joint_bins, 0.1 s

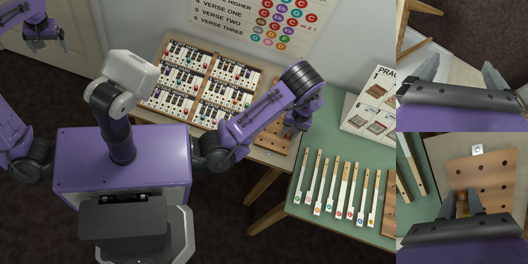R joints 149 43 -46 101 -2 -44 -13, 248 -593 42, -19 8 -98, 41 91 0, 29. L joints 151 25 16 97 -12 -74 40, 521 271 254, 0 0 -100, 0 100 0, 94. Torso joints 736. Base. Camera -269 -92 1290, 40 -11 -91, -8 -99 8

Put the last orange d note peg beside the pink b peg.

128 128 128 128 128 128 128 23 128 128 128 128 128 128 128 255 128 128 128 128
